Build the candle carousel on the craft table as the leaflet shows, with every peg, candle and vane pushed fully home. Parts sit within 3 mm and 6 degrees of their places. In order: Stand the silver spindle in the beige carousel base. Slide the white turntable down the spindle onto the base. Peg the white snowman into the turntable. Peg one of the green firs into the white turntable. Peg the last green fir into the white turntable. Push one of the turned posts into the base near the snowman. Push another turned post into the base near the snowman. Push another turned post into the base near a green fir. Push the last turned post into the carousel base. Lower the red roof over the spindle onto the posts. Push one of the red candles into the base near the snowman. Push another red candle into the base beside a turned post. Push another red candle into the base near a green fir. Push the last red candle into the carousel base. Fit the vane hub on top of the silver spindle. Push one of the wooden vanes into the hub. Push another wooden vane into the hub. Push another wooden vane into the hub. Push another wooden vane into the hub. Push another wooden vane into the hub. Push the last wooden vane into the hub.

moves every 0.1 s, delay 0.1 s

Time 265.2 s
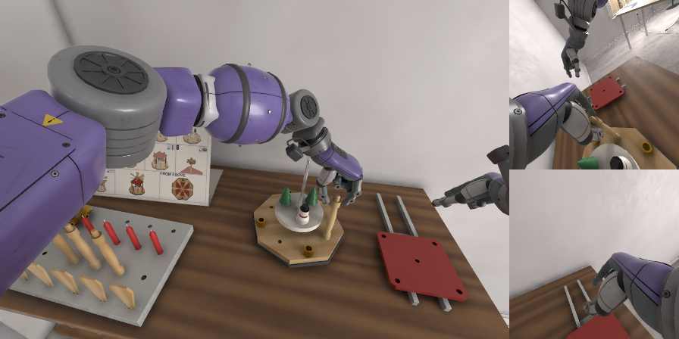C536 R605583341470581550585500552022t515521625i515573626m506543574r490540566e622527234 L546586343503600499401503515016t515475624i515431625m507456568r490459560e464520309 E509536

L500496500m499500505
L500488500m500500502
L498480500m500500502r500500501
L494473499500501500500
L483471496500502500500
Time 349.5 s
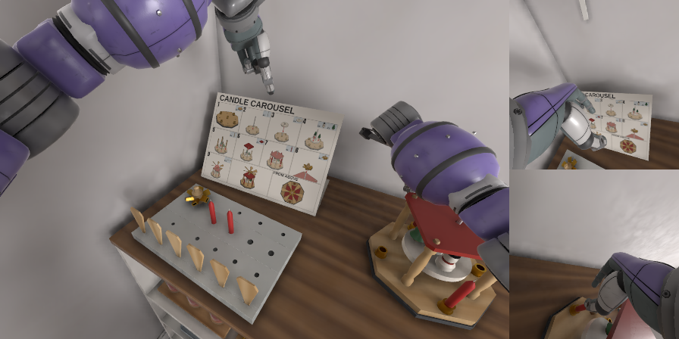C536 R601591359518597485594488533014t515526624i515568625m506543574r490540566e580555283 L508531374532595504510501400032t515485624i515420626m506456574r490460566e438518309 E509536

R455477525529488501500
R450479520527487505500e504514491
R447485514525486508500e503515491
R445492508523486510500e501519489
R441500503521486513500e498524487
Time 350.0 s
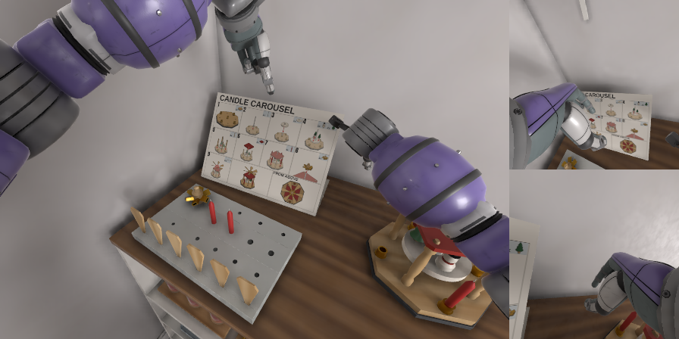C536 R577581374512591540586470542014t515526624i515568625m506543574r490540566e582563278 L508531374533594504510501400032t515485624i515420626m506456574r490460566e438518309 E509536

R442507497519486514500e497527485
R443513492517486515500e496529483
R444518488515486516500e495529480
R446520485513486516500
R448522481511486516500
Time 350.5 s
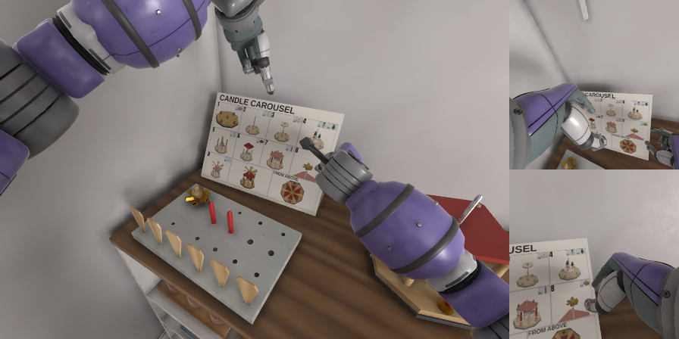C536 R545584373478571567581475554014t515526624i515568625m506543574r490540566e580577270 L508531374532595504510500400032t515485624i515420626m506456574r490460566e438518309 E509536

R451523478510487517500
R451523475509487518500e492526474
R452521471508486518500e493524474
R454517469507486518500e491522472
R454514465506486519500e489522471
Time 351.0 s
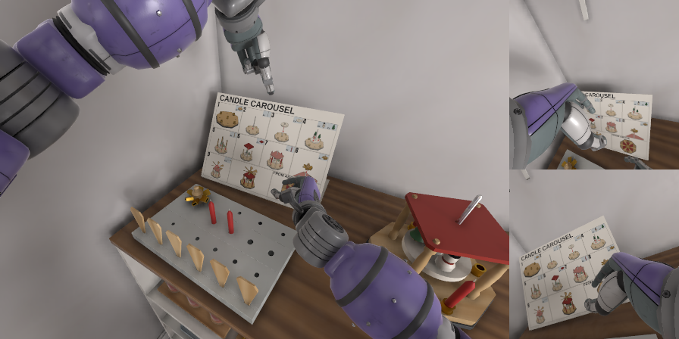C536 R516594362442545568571487569014t515526624i515568625m506543574r490540566e575592256 L508531374532595504510501400032t515485624i515420626m506456574r490460566e438518309 E509536

R460506466505487517500
R468502471503489514500
R477499479502492511500
R485499488501495507500
R491502496
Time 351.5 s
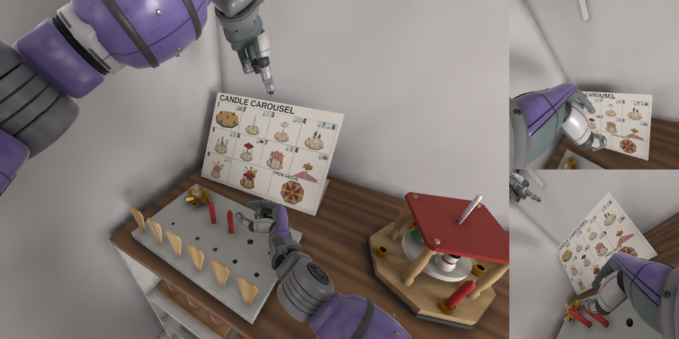C536 R496597345420520556557499582014t515526624i515568625m506543574r490540566e569601244 L508531374532595504510501400032t515485624i515420626m506456574r490460566e438518309 E509536

R495505501
R498504502500499500500
R500501501
hold
hold
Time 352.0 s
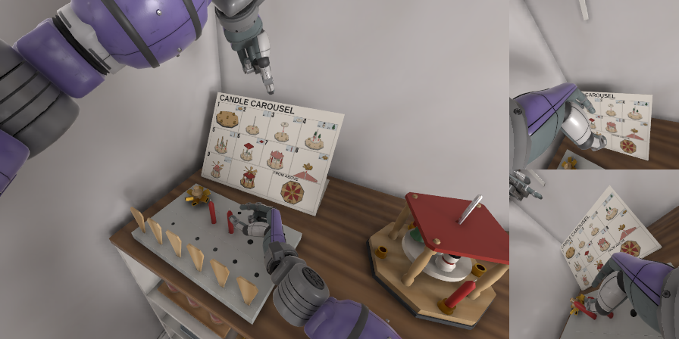C536 R493598345418518554555501584014t515526624i515568625m506543574r490540566e568601243 L508531374532595504510501400032t515485624i515420626m506456574r490460566e438518309 E509536

hold
R496506504
R492512507501501500500
R490514507
R491513506e487502501
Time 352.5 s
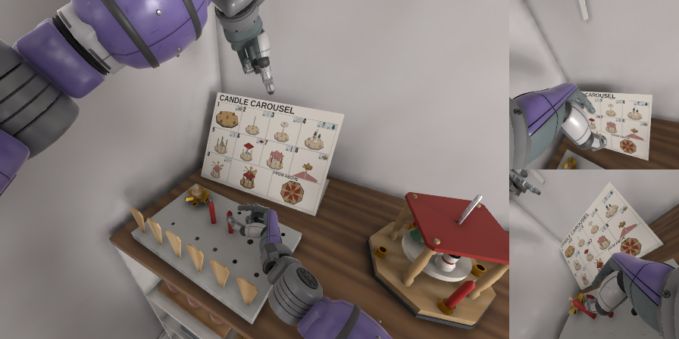C536 R490602347418517555555500583014t515526624i515568625m506543574r490540566e562603243 L508531374532595504510501400032t515485624i515420626m506456574r490460566e438518309 E509536

R493510505
R494508504t500501501i500497500
R496506502t500504501i500495500
Rt500504500i500495500
Rt500506500i500494500
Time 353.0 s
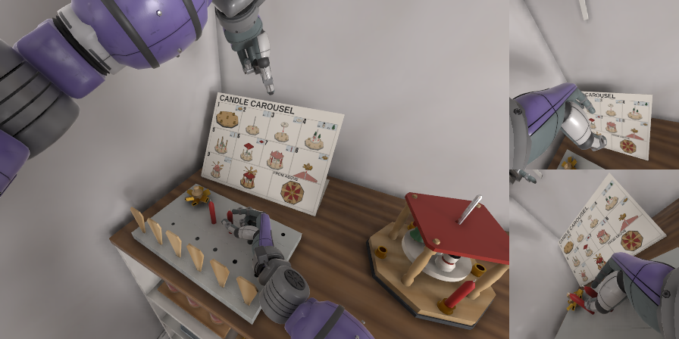C536 R488605349418517555555500583011t515528625i515565626m506543574r490540566e559603243 L508531374532595504510501400032t515485624i515420626m506456574r490460566e438518309 E509536

Rt500506500i501494500
Ri501494500
Rt500505500i501494500
Rt500504499i500496499
Rt501508497i501492497m500500498r500500498
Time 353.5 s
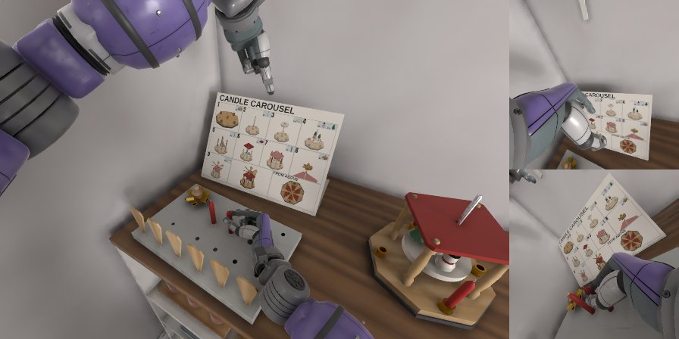C536 R488605349418517555556500583003t515533625i516559627m506543574r490540566e559603243 L508531374532595504510501400032t515485624i515420626m506456574r490460566e438518309 E509536

Rt501513495i502488495m500500497r500500497
Rt501512496m500500497r500500497
R500499501t501513496i502488496m500500497r500500497
R500492500m500500497r500500497
R500484500m500500497
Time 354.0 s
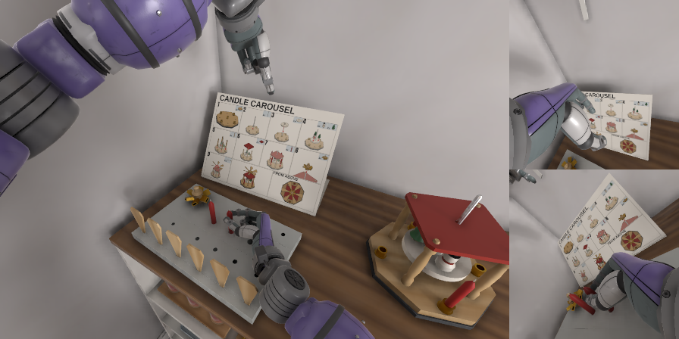C536 R488605349418517555556500583002t515534624i516558626m506543570r490540562e559603244 L508531374532595504510501400032t515485624i515420626m506456574r490460566e438518309 E509536

R501476501499500500500m500500497r500501497
R504470502497500500500e517488518
R514462507494499501500m500500497r500501497e528480527
R525457512490499502500e536471532
R536457517487499503500m500500497r500501498e541463532
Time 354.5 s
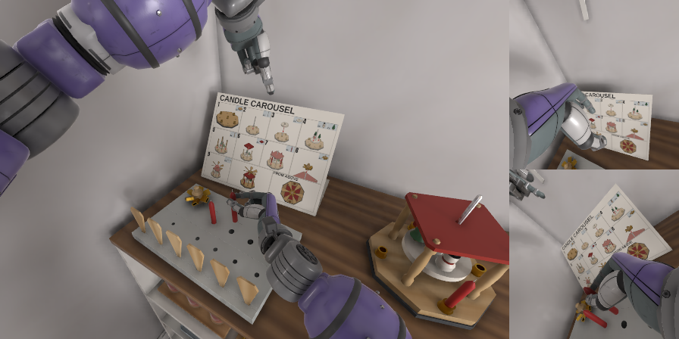C536 R492589351418520553555506583002t515534624i516558626m506544566r490541557e567598251 L508531374533594504510501400032t515485624i515420626m506456574r490460566e438518309 E509536

R544459519486499503500e543457528
R550462521487499503500e543455522
R552465521487498503500m500501499r500501500e541454515
R554468520489498503500e537456509
R556470519491499503500
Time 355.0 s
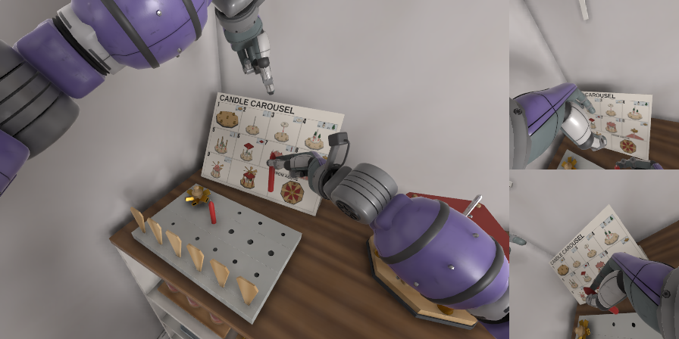C536 R517569360415527546553529580002t515534624i516558626m506544563r490543556e588576264 L508531374533594504510501400032t515485624i515420626m506456574r490460566e438518309 E509536

R558473519493499502500
R557474517496498501500
R557476515500499500500
R560477514503499500500
R560480512506499499500
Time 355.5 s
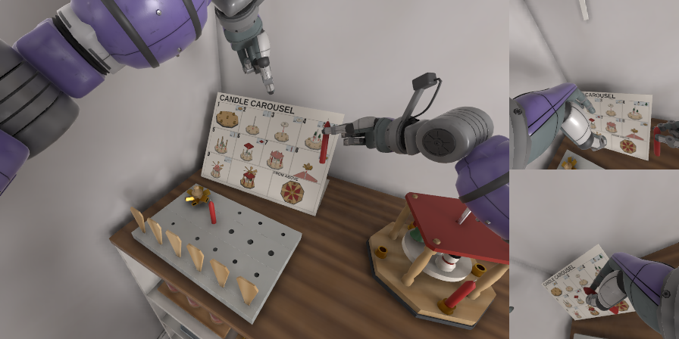C536 R548555369414528543551535579002t515534624i516558626m506545563r490543556e602559263 L508531374533594504510501400032t515485624i515420626m506456574r490460566e438518309 E509536

R560482511508499498500e511488492
R561483508510499498500e509491492
R563483505513499498500
R563488501514499497500
R564490497514499497500
